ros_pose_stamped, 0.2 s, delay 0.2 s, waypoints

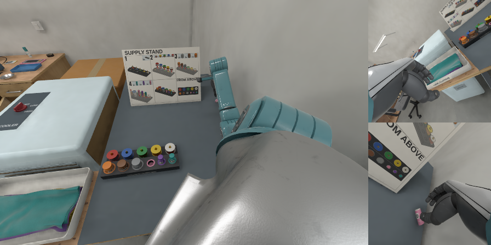R 302 -735 80, -16 -9 -98, 39 -92 2, 31, tips 15 24 124, 21 70 125, 4 70 125. L 418 218 147, 20 -14 -97, -80 55 -25, 32, tips 15 -23 124, 21 -70 125, 4 -70 125. Base. Head -59 46. Camera 110 -69 524, 36 -60 -72, -86 -51 0
right_pose: {position: {x: 0.3025, y: -0.7353, z: 0.0803}, orientation: {x: 0.976, y: 0.198, z: -0.089, w: 0.028}}
right_gripper: {position: 0.0312}
right_thumb: {thumb_x: 0.0146, thumb_y: 0.0239, thumb_z: 0.1241}
right_index: {index_x: 0.0209, index_y: 0.0699, index_z: 0.1254}
right_middle: {middle_x: 0.0042, middle_y: 0.0702, middle_z: 0.1249}
left_pose: {position: {x: 0.4177, y: 0.2182, z: 0.1474}, orientation: {x: -0.462, y: 0.878, z: -0.110, w: 0.058}}
left_gripper: {position: 0.0316}
left_thumb: {thumb_x: 0.0155, thumb_y: -0.0233, thumb_z: 0.1238}
left_index: {index_x: 0.0212, index_y: -0.0699, index_z: 0.1251}
left_middle: {middle_x: 0.0041, middle_y: -0.0699, middle_z: 0.1251}
base: {forward: 0.0000, left: 0.0000, turn_left: 0.000}
head: {pan: -1.030, tilt: 0.801}

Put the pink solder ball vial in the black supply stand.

right_pose: {position: {x: 0.2939, y: -0.7405, z: 0.0723}, orientation: {x: 0.992, y: 0.095, z: -0.083, w: 0.028}}
right_gripper: {position: 0.0317}
right_thumb: {thumb_x: 0.0147, thumb_y: 0.0235, thumb_z: 0.1241}
right_index: {index_x: 0.0209, index_y: 0.0702, index_z: 0.1255}
right_middle: {middle_x: 0.0043, middle_y: 0.0703, middle_z: 0.1249}
left_pose: {position: {x: 0.4168, y: 0.2183, z: 0.1472}, orientation: {x: -0.463, y: 0.877, z: -0.110, w: 0.057}}
left_thumb: {thumb_x: 0.0153, thumb_y: -0.0216, thumb_z: 0.1239}
left_index: {index_x: 0.0207, index_y: -0.0706, index_z: 0.1250}
left_middle: {middle_x: 0.0041, middle_y: -0.0701, middle_z: 0.1248}
base: {forward: 0.0000, left: 0.0001, turn_left: 0.000}
head: {pan: -1.028, tilt: 0.801}
